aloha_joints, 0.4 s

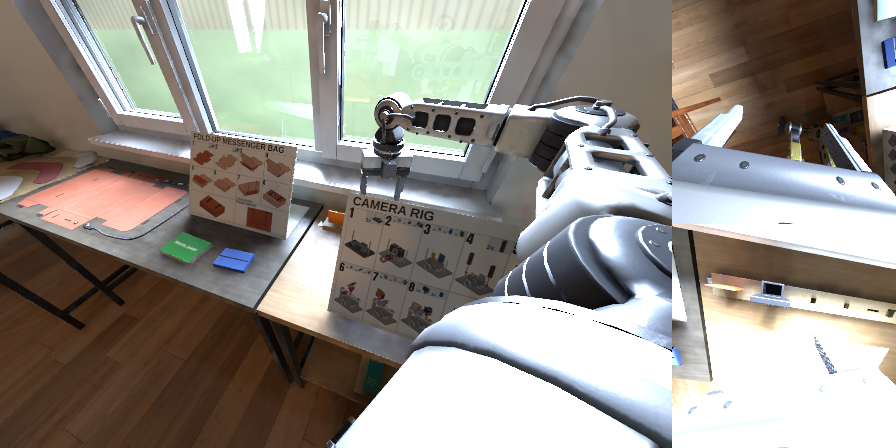R joints 98 79 -99 92 -89 88 51, 410 -466 202, 0 0 -100, -61 -79 0, 80. L joints 136 65 -118 117 -73 89 48, 391 281 337, 15 0 -99, 0 -100 0, 110. Torso joints 419. Base. Head -40 41. Camera 104 -54 540, 58 -48 -66, -64 -76 0
[2.377, 1.128, -2.055, 2.035, -1.276, 1.559, 0.838, 1.00, 1.706, 1.382, -1.734, 1.613, -1.552, 1.537, 0.891, 0.73, 0.419, 0.000, 0.000, 0.000, -0.700, 0.720]

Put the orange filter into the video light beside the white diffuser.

[2.377, 1.128, -2.055, 2.035, -1.276, 1.559, 0.838, 1.00, 1.564, 0.999, -1.729, 1.139, -1.508, 1.421, 1.069, 0.73, 0.419, 0.000, 0.000, 0.000, -0.700, 0.720]
